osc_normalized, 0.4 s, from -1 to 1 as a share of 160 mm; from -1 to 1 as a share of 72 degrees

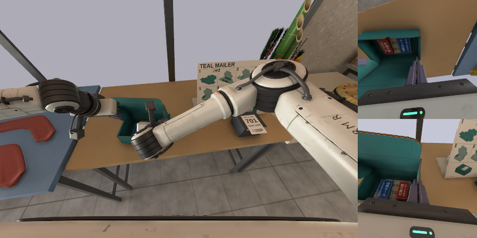R 487 65 120, 77 -4 -63, -8 -100 -3, 2. L 494 267 148, 52 0 -85, -5 100 -3, 2. Base. Head 0 50. Camera 147 0 543, 64 0 -77, 0 -100 0

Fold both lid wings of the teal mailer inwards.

[-0.017, -0.012, -0.027, -0.020, -0.037, 0.028, 0.99, -0.027, 0.009, -0.022, 0.015, -0.034, -0.034, 1.00, 0.000, 0.000, 0.000, 0.000, 0.000]
